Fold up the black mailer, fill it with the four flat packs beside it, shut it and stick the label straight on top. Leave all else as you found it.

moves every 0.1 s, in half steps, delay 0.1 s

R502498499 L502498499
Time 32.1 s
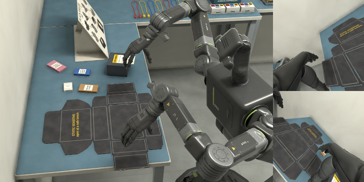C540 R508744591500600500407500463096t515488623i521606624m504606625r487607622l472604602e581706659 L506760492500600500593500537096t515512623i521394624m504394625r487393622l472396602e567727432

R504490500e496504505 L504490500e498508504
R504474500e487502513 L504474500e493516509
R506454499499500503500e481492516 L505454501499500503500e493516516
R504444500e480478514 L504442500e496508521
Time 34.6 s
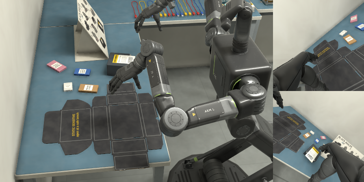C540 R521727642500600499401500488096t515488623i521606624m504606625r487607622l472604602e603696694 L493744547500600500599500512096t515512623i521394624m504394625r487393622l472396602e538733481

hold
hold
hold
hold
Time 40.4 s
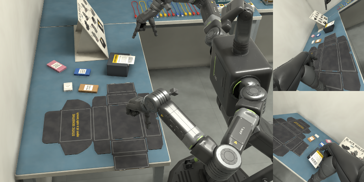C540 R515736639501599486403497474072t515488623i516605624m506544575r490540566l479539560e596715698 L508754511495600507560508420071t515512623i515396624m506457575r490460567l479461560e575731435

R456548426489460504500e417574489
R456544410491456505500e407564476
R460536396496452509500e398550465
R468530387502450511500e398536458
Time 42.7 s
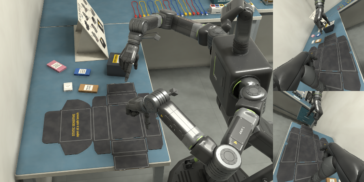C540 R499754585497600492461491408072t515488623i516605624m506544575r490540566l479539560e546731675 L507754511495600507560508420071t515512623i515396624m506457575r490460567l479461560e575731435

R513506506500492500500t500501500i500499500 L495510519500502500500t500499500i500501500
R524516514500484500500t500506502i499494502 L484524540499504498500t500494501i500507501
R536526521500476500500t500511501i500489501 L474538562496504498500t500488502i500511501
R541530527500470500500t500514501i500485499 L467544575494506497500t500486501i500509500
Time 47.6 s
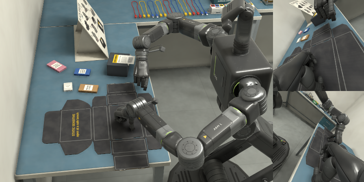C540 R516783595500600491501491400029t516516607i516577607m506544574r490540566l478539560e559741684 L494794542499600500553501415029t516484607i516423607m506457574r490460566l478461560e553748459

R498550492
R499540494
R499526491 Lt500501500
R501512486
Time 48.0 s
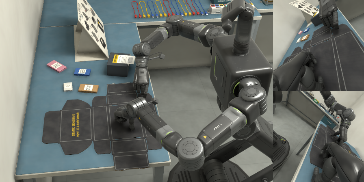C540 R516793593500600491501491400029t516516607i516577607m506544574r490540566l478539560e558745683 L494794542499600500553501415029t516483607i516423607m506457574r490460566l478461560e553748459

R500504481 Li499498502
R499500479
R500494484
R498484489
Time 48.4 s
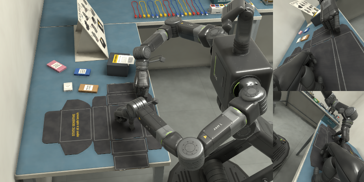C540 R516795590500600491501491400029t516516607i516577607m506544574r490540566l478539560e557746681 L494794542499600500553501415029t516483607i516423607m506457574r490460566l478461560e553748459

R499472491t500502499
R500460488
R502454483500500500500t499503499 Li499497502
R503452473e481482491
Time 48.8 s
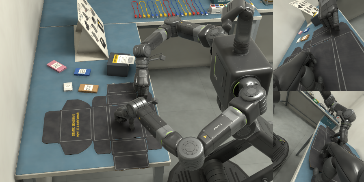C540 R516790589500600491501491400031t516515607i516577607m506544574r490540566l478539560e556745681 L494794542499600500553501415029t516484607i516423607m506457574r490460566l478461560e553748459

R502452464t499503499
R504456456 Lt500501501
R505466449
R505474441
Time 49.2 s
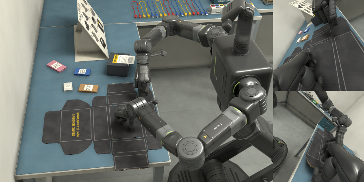C540 R517782585500600492501492400030t516516607i516577607m506544574r490540566l478539560e552742678 L494794542499600500553501416029t516484607i516423607m506457574r490460566l478461560e553748459

R506486439t499502499 Li499497502
R506498439
R504514444t499500500
R503532450 Li499496502
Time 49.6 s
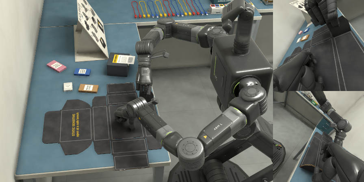C540 R518777573500600492501492400027t516519606i516577607m506544574r490540566l478539560e544743671 L494794542499600500554501416029t516483607i516423607m506457574r490460566l478461560e553748459

R501546455t500497501
R502554460
R502546464t500497500
R503546470t500498500e491518480
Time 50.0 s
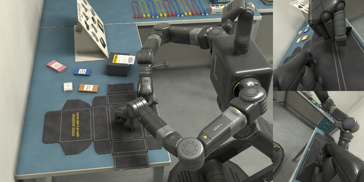C540 R519784563500600492501492400028t516517606i516577607m506544574r490540566l478539560e540747664 L494794542499600500553501415029t516483607i516423607m506457574r490460566l478461560e553748459

R502538480
R498522489 L502526499t501502500
R497494506t500499500
R495462526
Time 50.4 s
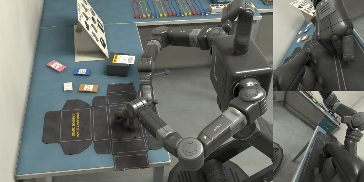C540 R520791559500600492501492400029t515516607i516577607m506544574r490540566l478539560e538750661 L494794542499600500553501415029t516483607i516423607m506457574r490460566l478461560e553748459

R494452534
R496468521
Rt501500500
hold
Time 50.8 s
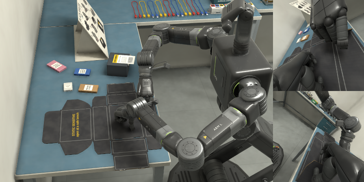C540 R519785564500600491501491400030t515515607i516577607m506544574r490540566l478539560e540747665 L494794542499600500553501415029t516483607i516423607m506457574r490460566l478461560e553748459

hold
hold
Rt500501499
R498502501
Lt500502501
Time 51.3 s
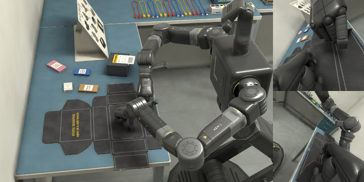C540 R519785564500600491501491400029t516516607i516577607m506544574r490540566l478539560e540747665 L494794542499600500553501415029t516483607i516423607m506457574r490460566l478461560e553748459

hold
Li499495502
hold
R497500499
R495494512
R494484534
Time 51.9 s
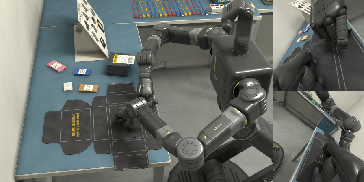C540 R519785564500600491501491400029t516517607i516577607m506544574r490540566l478539560e540747665 L494794542499600500553501415029t516484607i516423607m506457574r490460566l478461560e553748459

R488468558t500499500
R484452575500502500500
R470444578500504500500
R453448570500506500500
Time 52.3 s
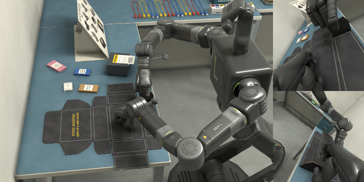C540 R517777576499600491500491400029t516516607i516577607m506544574r490540566l478539560e545744672 L494794542499600500553501415029t516484607i516423607m506457574r490460566l478461560e553748459

R429464553502506499500 Lt501502500
R407488536502506499500e486490488
R396506520499506498500e471498471
R389512517500506500500
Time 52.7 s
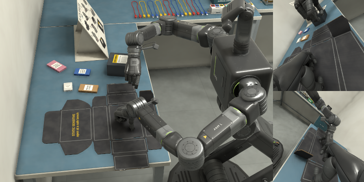C540 R503772586499600491496491400029t516516607i516577607m506544574r490540566l478539560e547740675 L494794542499600500553501415029t516484607i516423607m506457574r490460566l478461560e553748459

R389512517
R389510517501504502500
R393516515500506500500
R394524509500506500500
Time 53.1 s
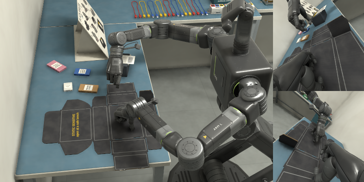C540 R481774589499600491493491401029t516516607i516577607m506544574r490540566l478539560e539741666 L494794542499600500553501415029t516484607i516423607m506457574r490460566l478461560e553748459

R401538501501506502500
R408552489501506502500e457504423
R423564483501506502500
R440566482
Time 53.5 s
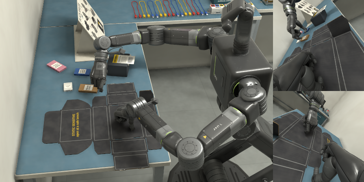C540 R462782589500600491489491401029t516516607i516577607m506544574r490540566l478539560e531742652 L494794542499600500553501415029t516484607i516423607m506457574r490460566l478461560e553748459

R463562485501504502500
R481552491
R494534490 Li499495503
R499516487
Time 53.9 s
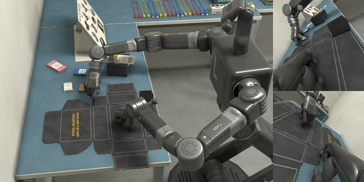C540 R455793586499600491487491401029t516516607i516577607m506544574r490540566l478539560e527745641 L494794542499600500553501415029t516484607i516423607m506457574r490460566l478461560e553748459

R500508481
R502502480
R503494485
R501484490t500501500
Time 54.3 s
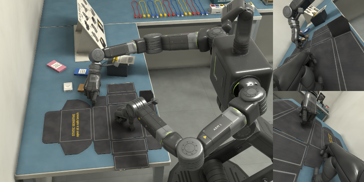C540 R456795583498600491487491401030t516516607i516577607m506544574r490540566l478539560e527747640 L494794542499600500553501415029t516484607i516423608m506457574r490460566l478461560e553748459

R501472490 Lt500501501
R502462487
R502454480t501503498 Li498494502
R503450473
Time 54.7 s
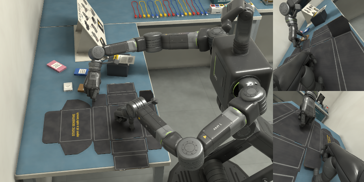C540 R456789582498600491487491401031t515515608i516577607m506544574r490540566l478539560e527745640 L494794542499600500553501415029t516484607i516423608m506457574r490460566l478461560e553748459

R504452463
R506458455t501503498e489474486
R506466448
R506476443t501502499 Li499494502
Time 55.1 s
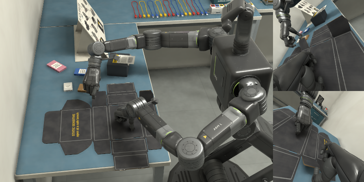C540 R457780576498600491487491401028t516517606i516577607m506544574r490540566l478539560e525740639 L494794542499600500553501415029t516484607i516423608m506457574r490460566l478461560e553748459

R507486440 Lt500501500
R507498438t501499500
R508514442 Lt499501500
R506532450t500498500 Lt499501501
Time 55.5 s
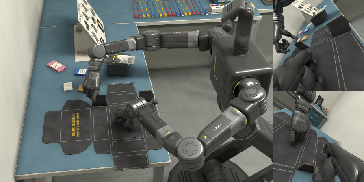C540 R458777564498600491487491401027t517519606i516577607m506544574r490540566l478539560e524738633 L494794542499600500553501415029t516483607i516422607m506457574r490460566l478461560e553748459

R504542456500500500500t500498500
R503544459
R502546464t499498500
R502546471
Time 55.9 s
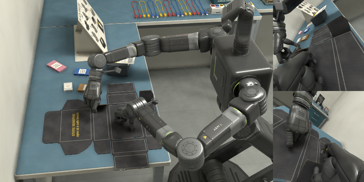C540 R459785555499600492488491401028t517517606i516577607m506544574r490540566l478539560e523742627 L494794542499600500553501415029t516483607i516422607m506457574r490460566l478461560e553748459

R500540481t499498500 Lt499502501
R499522491
R498494508
R496462528t500499500
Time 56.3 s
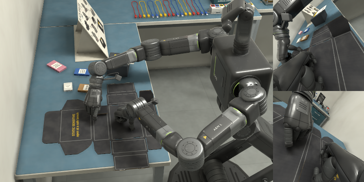C540 R460791552499600492487492401029t516516607i516577607m506544574r490540566l478539560e524745623 L494794542499600500553501415029t516483607i516422607m506457574r490460566l478461560e553748459

R494452534e497472530 Li499495503
R496470521
Lt498502501
R500500500t500501500 Li499495503
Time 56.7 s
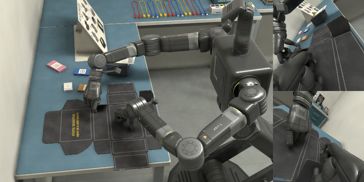C540 R459785557498600491487491401030t516515607i516577607m506544574r490540566l478539560e523741627 L494794542499600500553501415029t516484607i516422608m506457574r490460566l478461560e553748459

hold
R499498505 Li499495502
R495488526
R493474551
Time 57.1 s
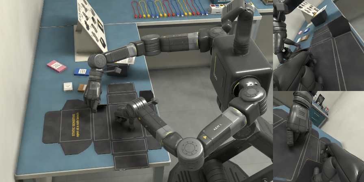C540 R459784557498600491487491401029t516516607i516577607m506544574r490540566l478539560e523741628 L494794542499600501553501415029t516484607i516423608m506457574r490460566l478461560e553748459

R495454575500494500500
R502440590500486500500 Lt497501501
R518446598500484500500
R534464601499484498500
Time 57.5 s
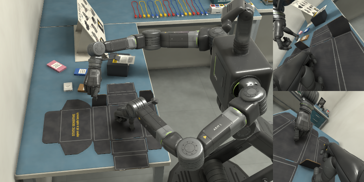C540 R459775572498600491493491401029t516516607i516577607m506544574r490540566l478539560e524738636 L494794542499600500554501416029t516484607i516423608m506457574r490460566l478461560e553748459

R551490602501490497500e536504597
R560508602501494497500e548510604
R566522600501496497500e558514603
R564526597499496498500
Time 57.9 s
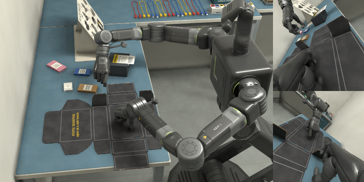C540 R470774592499600492499492400029t516516607i516577607m506544574r490540566l478539560e531739654 L494794542499600500554501416029t515484607i516422608m506457574r490460566l478461560e553748459

R561540587
R555560574500498500500
R543572549 Li499496502
R530576531
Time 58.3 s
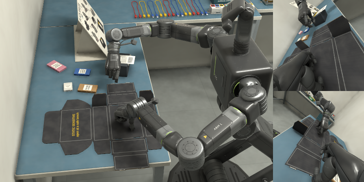C540 R482782609499600491501491400029t516516607i516577607m506544574r490540566l478539560e544743671 L494794542499600500554501416029t515484607i516422608m506457574r490460566l478461560e553748459

R516564511
R505548501
R500528493
R497512488 Lt498500501
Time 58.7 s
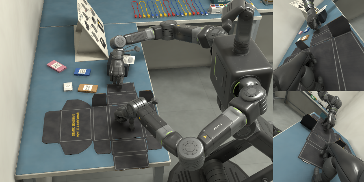C540 R485794612499600491501491400029t516516607i516577607m506544574r490540566l478539560e549747675 L494794542499600500554501416029t515484607i516422608m506457574r490460566l478461560e553748459

R498504485
R499500482
R501490486e493488500
R500480488e494486501
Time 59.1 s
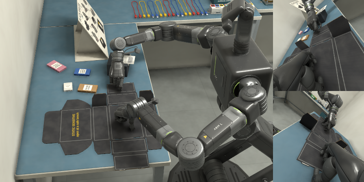C540 R485795609499600491501491400030t516515607i516577607m506544574r490540566l478539560e549748674 L495794542499600500554501416029t515484607i516422608m506457574r490460566l478461560e553748459

R500466488t501502499 Li499497502
R500456484
R501448474t501503498
R503446466
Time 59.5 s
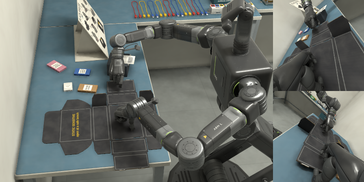C540 R485789608499600491501491400031t515514608i516577607m506544574r490540566l478539560e548745674 L494794542499600500554501416029t515484607i516422608m506457574r490460566l478461560e553748459

R504452456t501504497
R506458448
R506468439t501504498
R508482435
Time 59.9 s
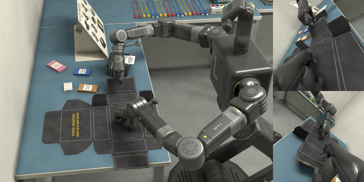C540 R486778601499600491501491400028t516517606i516577607m506544574r490540566l478539560e545743672 L494794542499600500554501416029t515484607i516422608m506457574r490460566l478461560e553748459

R507494433
R506508436501498497500t501502500i500498500e478500474
R505526446506496499500t501503501i501495500
R504542460511494498500i501493500
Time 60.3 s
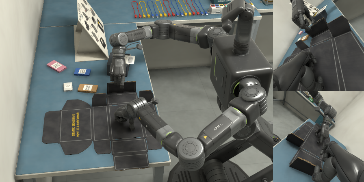C540 R487776590499600492502492400025t516521605i516577607m506544574r490540566l478539560e541742667 L495794542499600501554501416029t515483607i516422607m506457574r490460566l478461560e553748459

R501542490509494499500i500495500 Li500498502
R497530523t500497501i500495500
R494510552t500496501i501496501 Li500499502
R493504567i501495500
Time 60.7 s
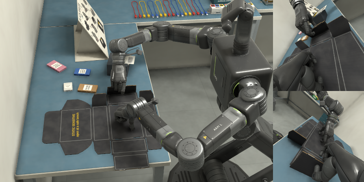C540 R488782587500600497505497400019t517523606i517570607m506544574r490540566l478539560e539743665 L495794542499600501554501416029t515483607i516422607m506457574r490460566l478461560e553749459

R494502550i501495500
Rt500503499i500499499r500500499l501500499
Rt500509498i500496498m500500498r500500497l501500498
Rt501510497i501495497m500500497l501500497
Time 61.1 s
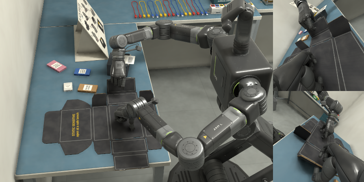C540 R487783597500600497505497400019t516521606i518565607m506544574r490540566l479539560e542743669 L494794542499600500554501416029t515484607i516422608m506457574r490460566l478461560e553748459

Rt501512497i501492496m500500497r500500497
Rt501510497i501492496m500500497r500500497l501500497
Rt501511497i501491497m500500497r500500497
Rt501512497i501493499m500500497r500500497l500500498
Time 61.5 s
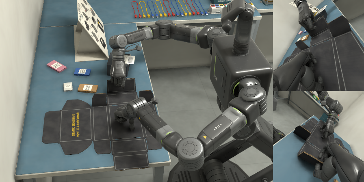C540 R487783597500600497505497400007t517529605i519558603m506544571r490540563l479539557e542743669 L494794542499600500554501416029t515484607i516422608m506457574r490460566l478461560e553748459

R499500498t502512496i501494500m500500497r500501497l500500498 Li500499502
Rt502513495i501494500m500500497r500501497l500500498
Rt502513494i501494499m500500497l500501498
Rt502514494i501495499m500500497r500501497l500501498
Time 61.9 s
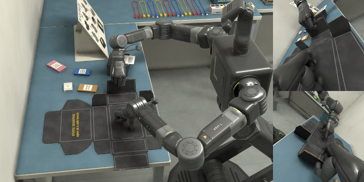C540 R488783597499600497505497400000t517534605i521549603m506545568r490541559l479539554e543743669 L494794542499600500554501416029t515484607i516422608m506457574r490460566l478461560e553748459

Rm500500497
R499496494m500500497l500501499
R499480491502502499500i499495497m500500497r499501499l500501499
R500462484506500499500
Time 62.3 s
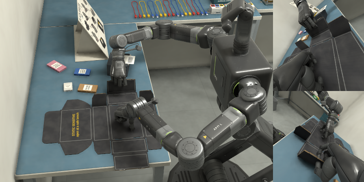C540 R487783597500600497505497400000t517535606i522549604m506547567r490542557l478541552e542743669 L494794542499600500554501416029t515484607i516422608m506457574r490460566l478461560e553748459

R502442471510500501500l500501499
R502434457513500502500t502513492i501495496m500499498
R505434441513502502500e463458461
R507444429513502499500e459458450
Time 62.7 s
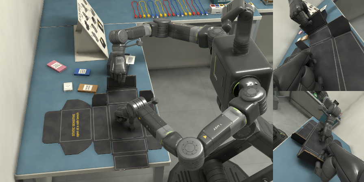C540 R488773593499600503505503400000t517534607i520549605m506548566r489543556l478542551e539739666 L494794542499600500554501416029t515484607i516423608m506457574r490460566l478461560e553748459

R508456419513500499500
R509470420512500500500
R505486446
R502498476
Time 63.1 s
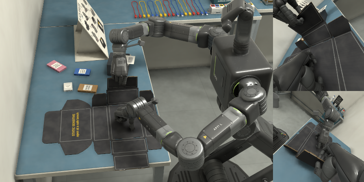C540 R490763578498599514505514401000t517534607i520549604m506549565r489543556l478542551e531731655 L494794542499600500554501416029t515484607i516422608m506457574r490460566l478461560e553748459

Lt498500501
hold
Li500499501
R498504501t501507496i501498498m500499500
R499502505495500499500t500501500i500499500m500500501
